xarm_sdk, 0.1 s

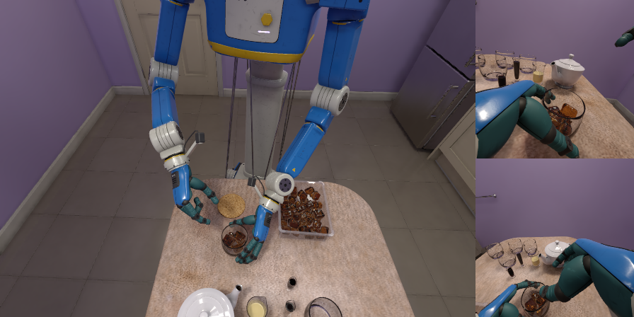R 534 32 194, -5 70 -71, 100 7 -1, 30, tips 15 16 125, 15 78 126, 6 43 74. L 527 101 38, 43 -66 -61, -84 -55 0, 96, tips 15 11 123, 21 -104 125, 4 -104 125. Base. Camera 811 211 740, -64 -24 -73, -35 94 0
right.set_servo_cartesian([534.3, 32.1, 193.9, -179.5, -44.8, 93.6])
right.set_gripper_position(262)
right.move_thumb(14.8, 16.1, 124.5)
right.move_index(14.9, 78.2, 125.7)
right.move_middle(6.3, 43.3, 74.0)
left.set_servo_cartesian([526.5, 101.2, 38.5, -179.8, -52.1, -56.9])
left.set_gripper_position(850)
left.move_thumb(15.0, 10.7, 123.3)
left.move_index(21.0, -104.2, 124.5)
left.move_middle(3.9, -104.4, 125.3)
base.move(0.0, 0.0, 0.0)

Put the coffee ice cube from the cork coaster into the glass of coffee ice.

right.set_gripper_position(264)
right.move_thumb(14.9, 15.9, 124.5)
right.move_index(14.9, 78.3, 125.6)
right.move_middle(6.3, 43.3, 74.2)
left.set_servo_cartesian([525.9, 102.5, 39.8, -179.9, -52.1, -56.9])
left.move_thumb(15.2, 10.4, 123.6)
left.move_index(20.9, -104.4, 124.4)
left.move_middle(3.9, -104.1, 125.2)
